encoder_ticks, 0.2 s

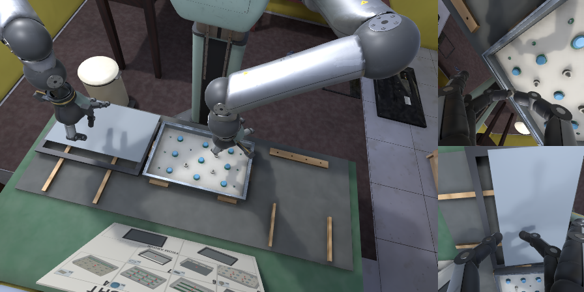R joints 112 49 -127 112 -66 6 -31, 484 -288 946, 0 1 -100, -100 0 0, 28, tips 0 -24 145, 23 101 131, 0 22 147, -23 101 131. L joints 105 21 -122 108 -70 23 -44, 397 137 926, -33 12 -94, 75 -57 -34, 7, tips 0 13 127, 23 -78 145, 0 -12 133, -23 -78 145. Torso joints 771. Base. Camera 791 114 1608, -48 -1 -88, -21 97 11
3328,2611,604,3324,1292,2119,1698,28,0,-24,145,23,101,131,0,22,147,-23,101,131,3238,2285,658,3277,1252,2312,1546,7,0,13,127,23,-78,145,0,-12,133,-23,-78,145,771,0,0,2048

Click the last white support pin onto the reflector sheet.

3328,2611,604,3324,1292,2118,1699,28,0,-24,145,23,103,128,0,22,147,-23,103,128,3228,2392,661,3304,1254,2313,1644,0,0,7,124,23,-78,145,0,-1,127,-23,-79,144,771,0,0,2048
